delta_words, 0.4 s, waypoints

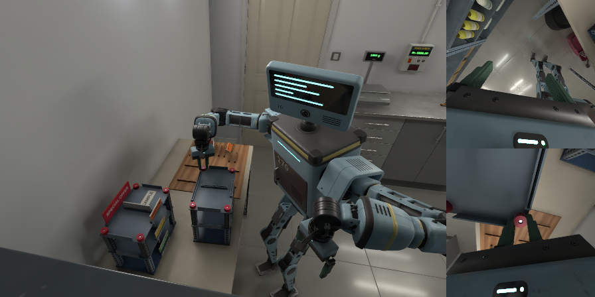R -105 769 929, -1 100 0, -96 -1 -29, 25. L 277 714 411, 0 100 0, -37 0 93, 110. Base. Camera 1032, 0 58 82, 100 0 0

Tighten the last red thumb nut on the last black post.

R down 5 cw 54 close 25 L left 1 B500500500
